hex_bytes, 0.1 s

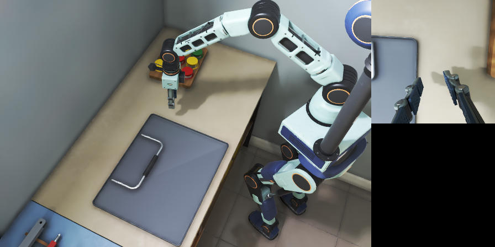R -54 1194 949, 0 100 1, 12 -1 99, 46. Base. Camera 2072, 0 82 57, 100 0 0

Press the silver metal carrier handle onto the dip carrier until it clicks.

82276980781580071BAAA800800800
